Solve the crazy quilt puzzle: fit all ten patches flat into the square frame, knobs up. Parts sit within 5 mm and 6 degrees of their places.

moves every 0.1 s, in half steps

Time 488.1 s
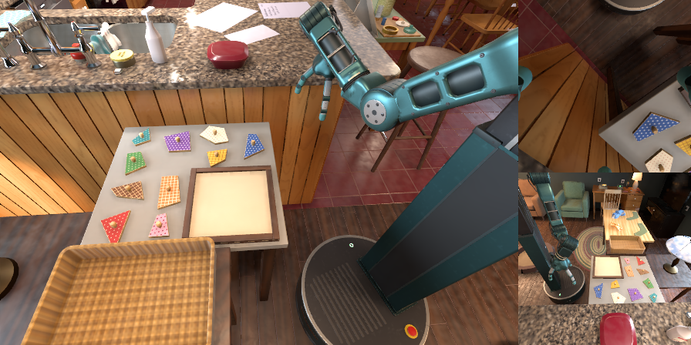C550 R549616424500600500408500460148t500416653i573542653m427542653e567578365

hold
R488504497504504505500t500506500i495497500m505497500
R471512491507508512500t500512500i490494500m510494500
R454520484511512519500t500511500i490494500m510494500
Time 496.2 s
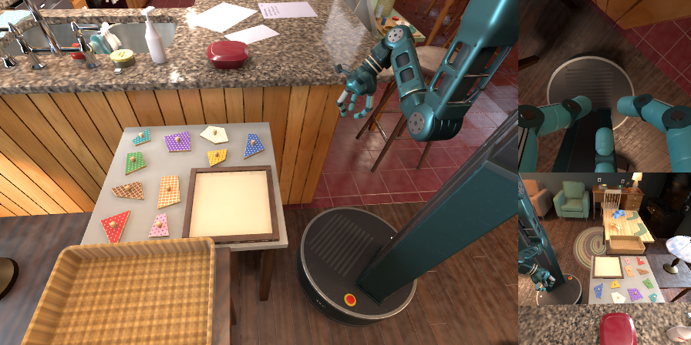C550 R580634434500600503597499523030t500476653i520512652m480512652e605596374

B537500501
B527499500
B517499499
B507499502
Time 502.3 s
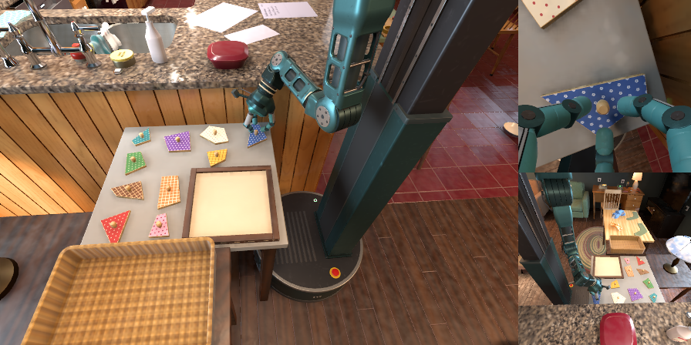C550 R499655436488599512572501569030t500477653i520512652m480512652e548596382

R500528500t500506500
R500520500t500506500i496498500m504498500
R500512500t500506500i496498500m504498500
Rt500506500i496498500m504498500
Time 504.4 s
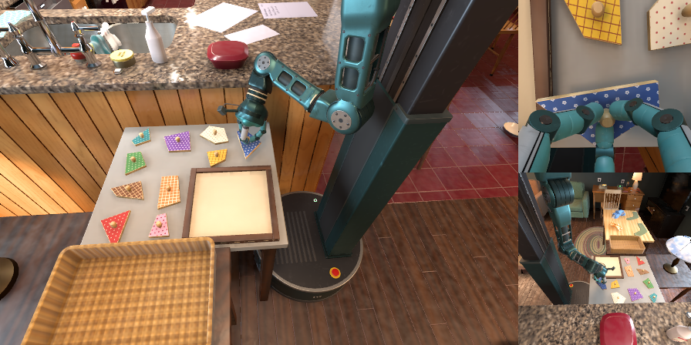C550 R490647409486599506533499595009t500490652i512507652m488507651e556595382

R468500402497450500500
R468500402497448500500
R468500402497448500500
R468500402497450500500
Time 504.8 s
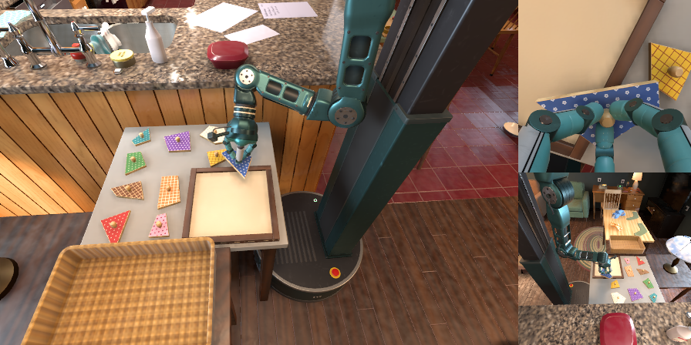C550 R484647387486599500494499600009t500490652i512507652m488507651e555596389

R467500400497450500500
R467500400497450500500
R467500400497448500500
R467500400499448498500
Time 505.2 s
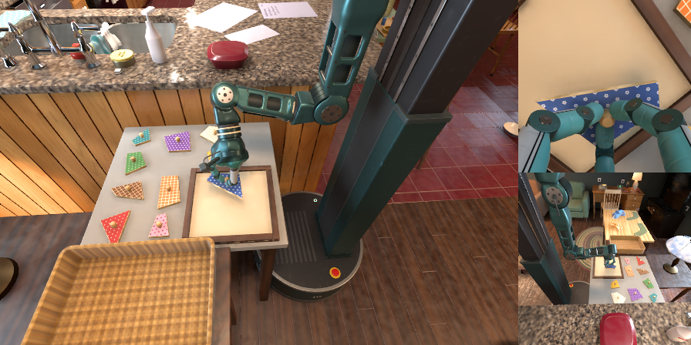C550 R478647368487599495462500592009t500490652i512507652m488507651e542597392

R468500402499450498500
R469500406499452498500
R471504417497458500500
R476510431497464500500
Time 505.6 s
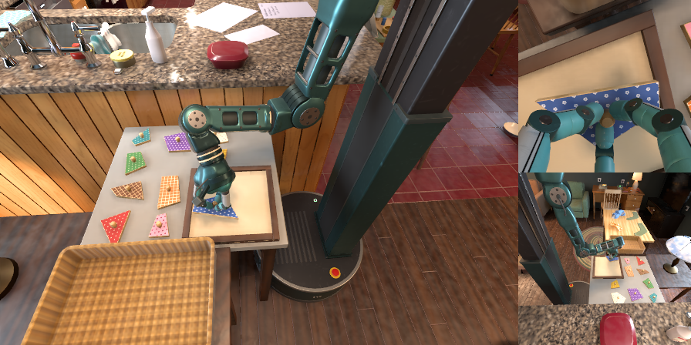C550 R471648345491599491428500570009t500490652i512507652m488507651e525594385

R485518452499474498500
R491526474500486500500
R496524491
hold
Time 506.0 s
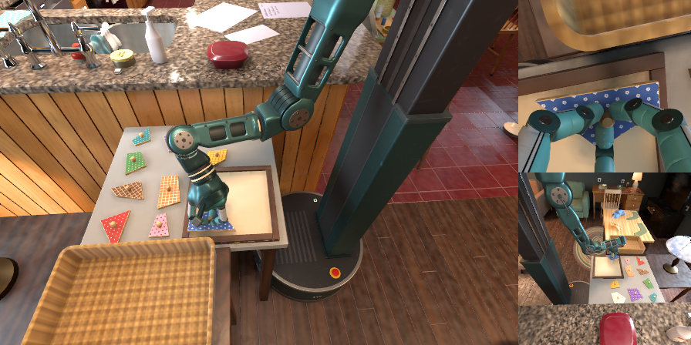C550 R468653338493599490420500560009t500490652i512507652m488507651e519592381

hold
hold
hold
R502508499498496497500
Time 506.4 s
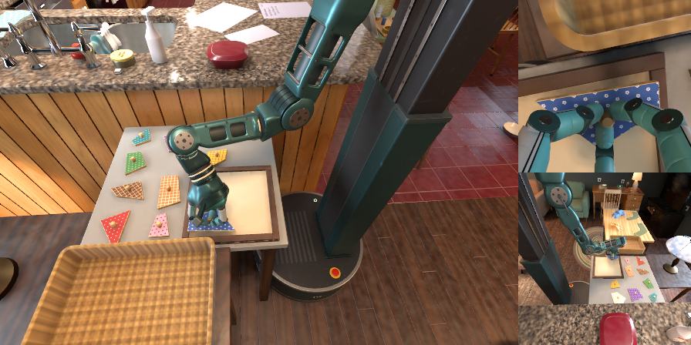C550 R468653338492599490420500560009t500490652i512507652m488507651e519592381

R504514499495492496500
R503512500496494498500
R500508500
R497508500
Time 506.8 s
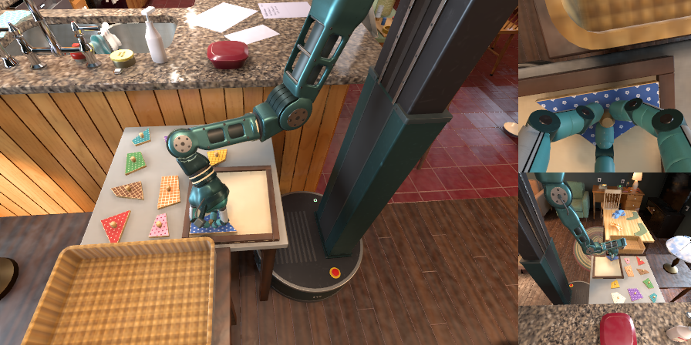C550 R469655338495599487418503557009t500490652i512507652m488507651e518592381

R500510500
R498508497
R496506495
R496506495
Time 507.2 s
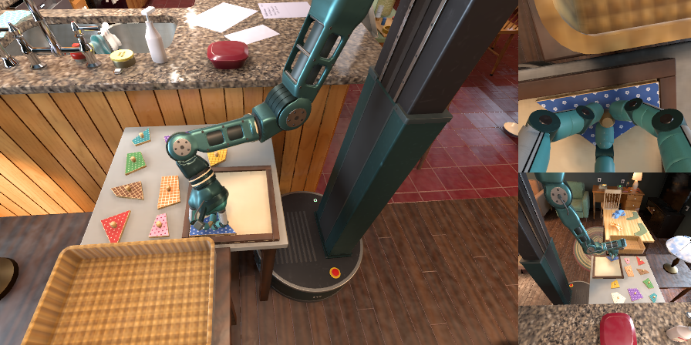C550 R468657337495599487418503557009t500490652i512507652m488507651e517592380

R498504497
R498502497
R499502498
hold
